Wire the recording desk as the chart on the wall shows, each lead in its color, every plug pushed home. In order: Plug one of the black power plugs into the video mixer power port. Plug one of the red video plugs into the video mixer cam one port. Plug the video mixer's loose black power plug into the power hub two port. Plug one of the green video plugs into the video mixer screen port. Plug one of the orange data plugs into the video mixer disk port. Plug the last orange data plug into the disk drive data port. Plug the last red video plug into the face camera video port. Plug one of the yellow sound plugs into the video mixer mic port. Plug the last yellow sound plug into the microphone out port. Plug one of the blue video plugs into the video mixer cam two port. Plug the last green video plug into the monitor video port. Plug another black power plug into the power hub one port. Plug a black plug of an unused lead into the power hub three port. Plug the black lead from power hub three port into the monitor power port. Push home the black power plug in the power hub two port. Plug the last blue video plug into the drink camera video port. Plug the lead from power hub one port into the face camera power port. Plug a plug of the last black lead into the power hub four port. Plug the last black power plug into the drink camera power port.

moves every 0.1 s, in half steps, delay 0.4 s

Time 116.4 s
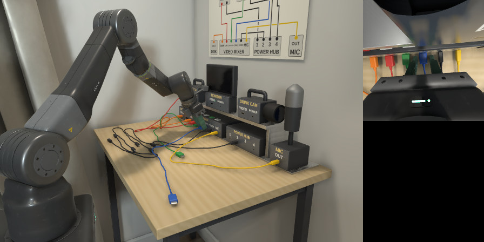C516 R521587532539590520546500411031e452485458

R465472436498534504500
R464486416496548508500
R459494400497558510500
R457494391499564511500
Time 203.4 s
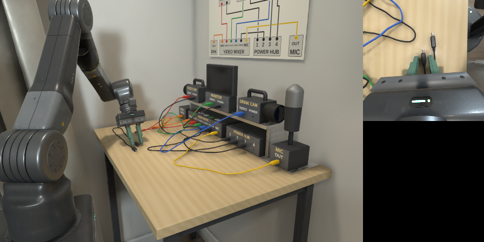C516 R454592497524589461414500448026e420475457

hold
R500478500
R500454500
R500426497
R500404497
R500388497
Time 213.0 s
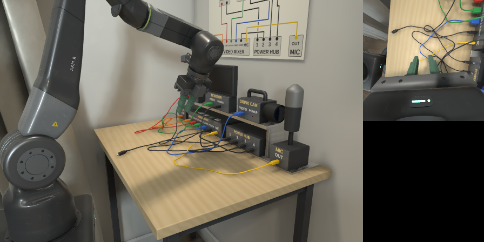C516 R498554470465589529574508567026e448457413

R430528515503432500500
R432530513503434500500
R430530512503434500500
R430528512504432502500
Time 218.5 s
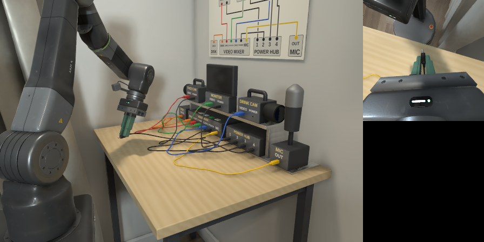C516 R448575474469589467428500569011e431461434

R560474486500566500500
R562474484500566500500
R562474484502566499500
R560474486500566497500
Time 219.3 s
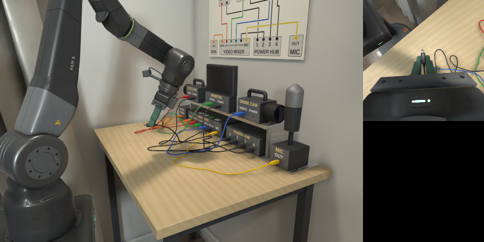C516 R474564469455589508518500598011e442456417

R560486486502566499500
R560490486502566499500
R558494487499566498500
R558496487499566498500
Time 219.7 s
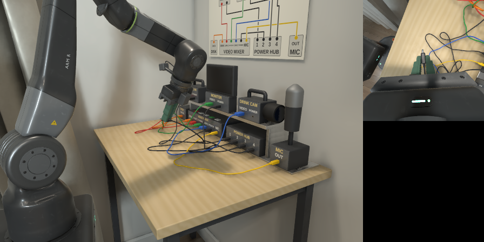C516 R487559467464589528563500578011e442454410

R558496487500566500500
R560498486500566500500
R560500486499566498500
R561500487499568498500
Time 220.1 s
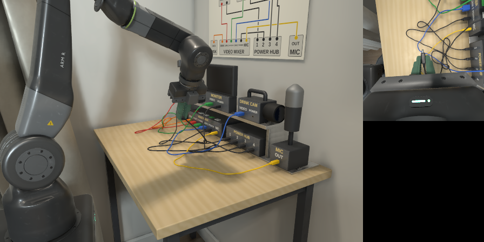C516 R501557464483589542593500538011e441453405

R560498488502568499500
R560498488502566499500
R558500487499566498500
R558500487499566498500
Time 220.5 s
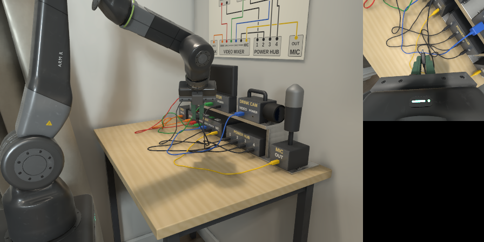C516 R514557461505589545599500488011e440453403

R557500488499562498500
R553500493500554500500
R553500499500542500500
R556504509499528498500
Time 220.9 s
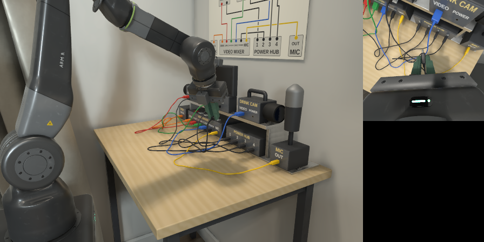C516 R527557458526589537581500441011e441453405

R556506519499514498500
R547504521
R535502515502502499500
R520500509
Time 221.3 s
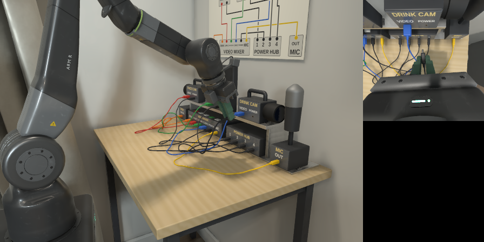C516 R540557457538589523551500414011e447456410

R511500504
R504498502
hold
hold
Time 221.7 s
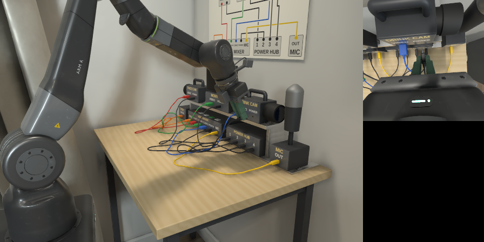C516 R550558462540589520545500411011e454460415

hold
hold
R503498500
R507498502500500503500
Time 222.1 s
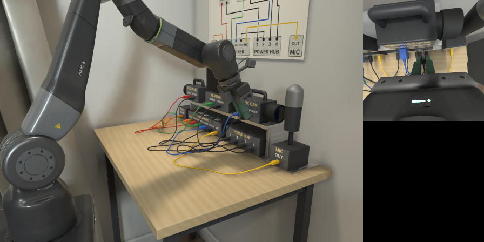C516 R552558462541589521545500411011e456461416

R511500504
R512498506
R515500506
R523502510500500497500
R524504511502500493500
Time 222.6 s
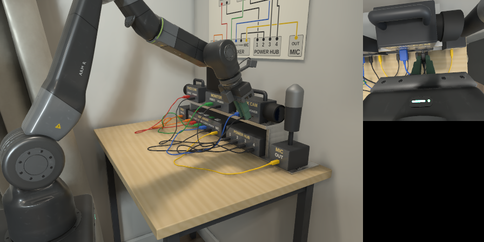C516 R553558463540589521545500411011e457461416

R527504512
R520504509
R519504508
R510502503502500496500
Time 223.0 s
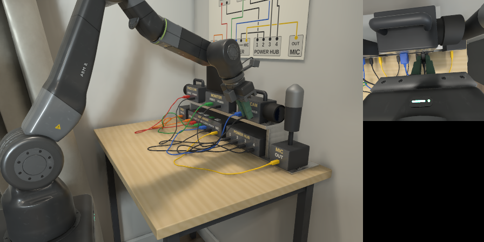C516 R556558464539590520546500411011e459463418

R502500499500500500500
R499498498
hold
hold
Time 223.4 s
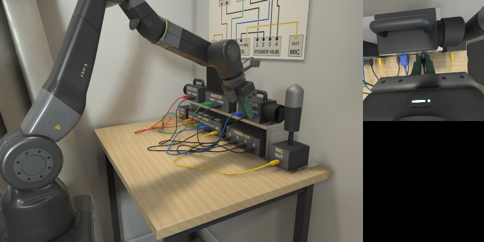C516 R556558464540589520545500411011e459463418

R500498497500500500511
hold
hold
hold
R491492495
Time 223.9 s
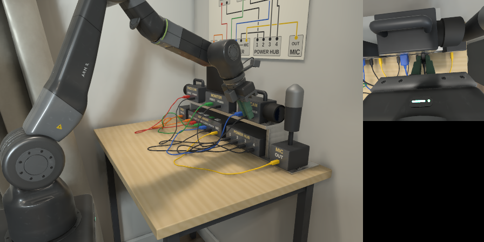C516 R556558464539590520545500411011e459463418

R479482489
R465470482
R456462476
R458460479
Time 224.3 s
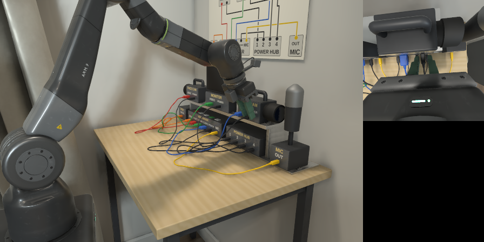C516 R556558464539590520545500411022e459463418

R472466487
R478472495502500499540
R472474504502500496540
R455474518502500493540
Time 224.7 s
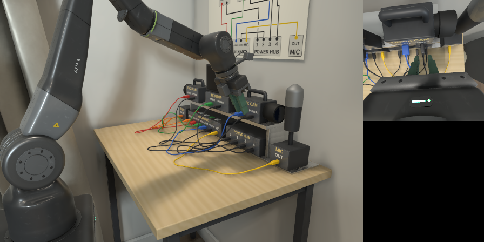C516 R548552460540590520545500411022e452458413

R436478532505500491540
R424480542507500487540
R416480546508500484540
R415478547508500484538
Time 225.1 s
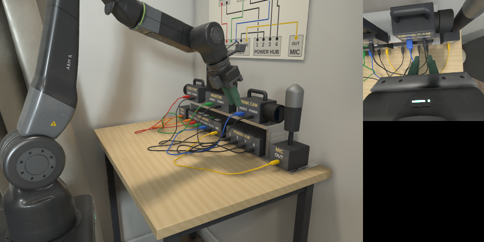C516 R542546460541589521545500411022e445455409

R416478549509500485500
R416480549509498485500
R418482547509498485500
R428484541508500488500
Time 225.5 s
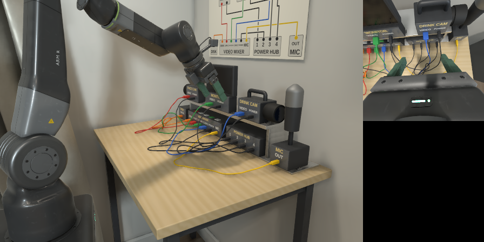C516 R526541470551583525545499411104e433452405

R442486533505500491500
R460490524505500493500
R476494514
R487496506502500499500
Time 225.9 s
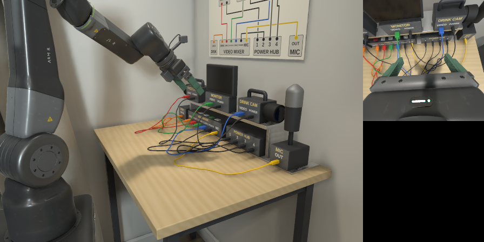C516 R507537480559575530546499411110e424450400

R494498502
hold
hold
hold
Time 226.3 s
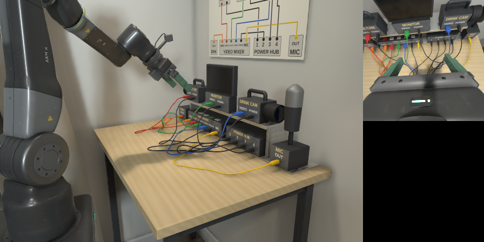C516 R500535485563571532545500411110e422449399

hold
R499498498
hold
hold
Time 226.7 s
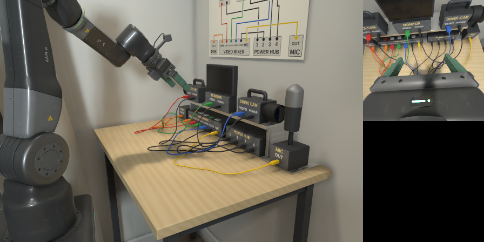C516 R499535485563571532545500411110e421449399

hold
hold
hold
hold
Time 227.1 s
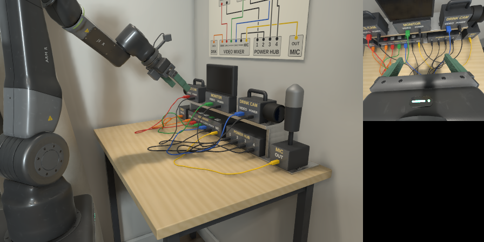C516 R499535485563571532545500411110e421449399

done
